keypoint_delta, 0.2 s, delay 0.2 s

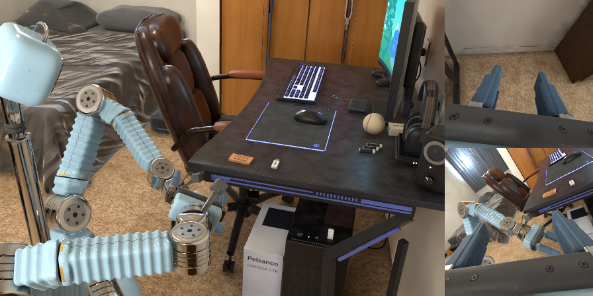R -49 553 868, 2 7 100, 92 38 -4, 94. L -26 801 1024, 66 49 -57, -63 -7 -78, 50. Camera 1473, 0 47 88, 100 0 0

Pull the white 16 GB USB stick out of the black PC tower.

R500500500500500501500500501 L541579501557471531531462548
